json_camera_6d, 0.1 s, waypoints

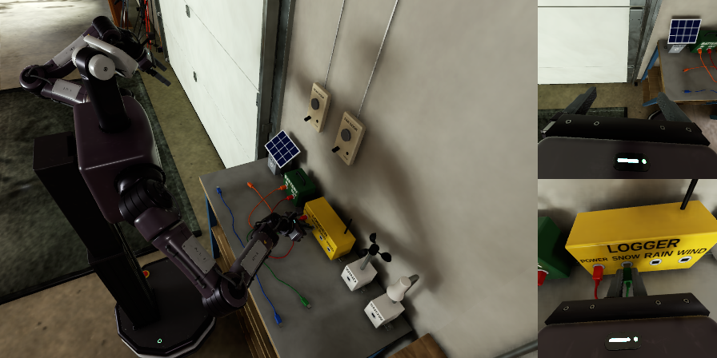R 156 197 1233, 69 18 70, 43 68 -60, 15. L -441 -442 1305, 53 38 76, 34 72 -60, 110. Base. Camera 1909, 7 -68 -73
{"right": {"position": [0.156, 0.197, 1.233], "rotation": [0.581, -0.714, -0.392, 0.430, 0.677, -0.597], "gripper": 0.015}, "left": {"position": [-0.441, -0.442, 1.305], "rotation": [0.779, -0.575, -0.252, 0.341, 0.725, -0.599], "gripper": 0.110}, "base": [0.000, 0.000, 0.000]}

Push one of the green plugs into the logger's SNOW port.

{"right": {"position": [0.160, 0.196, 1.233], "rotation": [0.579, -0.714, -0.394, 0.430, 0.678, -0.596], "gripper": 0.000}, "left": {"position": [-0.441, -0.442, 1.306], "rotation": [0.778, -0.575, -0.252, 0.341, 0.725, -0.598], "gripper": 0.110}, "base": [0.000, 0.000, 0.000]}
